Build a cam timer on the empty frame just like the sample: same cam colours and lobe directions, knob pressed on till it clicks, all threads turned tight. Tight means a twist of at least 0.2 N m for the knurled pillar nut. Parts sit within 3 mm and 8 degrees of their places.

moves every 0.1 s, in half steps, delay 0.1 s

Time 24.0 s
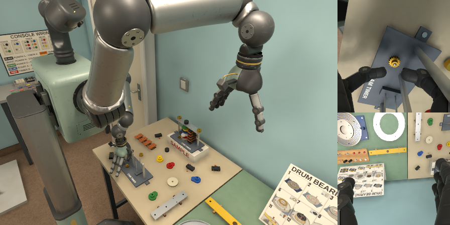C532 R547582378499600504438496579126t500425645i523574647m500574647r477574647e476514351 L436724472505600503553494585021t500520629i523402633m500482630r477399631e430620537

R490548457510506505500
R488558460511506506500 Lr500497497
R486570464512504508500
R483582470512504508500
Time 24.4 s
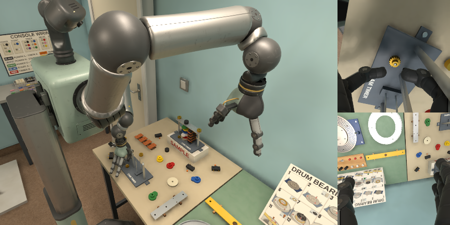C532 R545596368494599514442485580126t500425645i523574647m500574647r477574647e476525337 L436724471505600503553494585021t500520629i523402633m500482630r477400631e430620537

R478592479514502509500
R476600495515500511500
R474608510516496512500e522582453
R473616527518492511500e530596456
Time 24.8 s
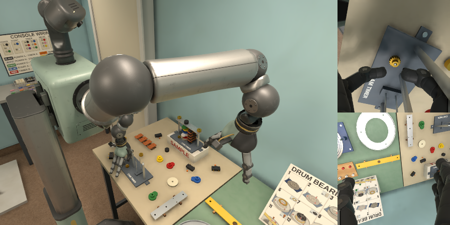C532 R541619367486596525444471578126t500425645i523574647m500574647r477574647e479541326 L436724471505600503553494585021t500520629i523402633m500482630r477400631e430620537

R473616547517486509500e537600466
R469614567517482509500e548604481
R467610585515476508500e554604494
R463602602514472506500e561602507
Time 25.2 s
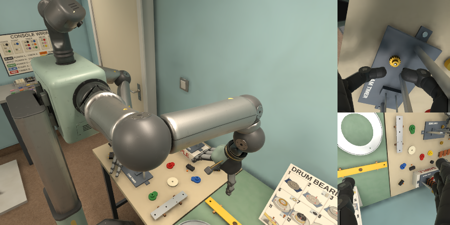C532 R535645381475590534437458565126t500425645i523574647m500574647r477574647e488563320 L436724471505600503553494585021t500520629i523402633m500482630r477400631e430620537

R458590614513468505500e567592523
R454576621511466500500e568582535
R450562622510464496500e569572548
R447548622509460495500
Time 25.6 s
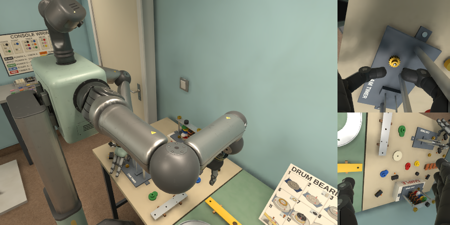C532 R525662407464587534423452543126t500425645i523574647m500574647r477574647e503582328 L436724472505600503553494585021t500520629i523402633m500482630r477400631e430620537

R445538618506458492500
R446530610505458487500e568534576
R448522597504458483500e564510582
R452514587502458482500e559498587
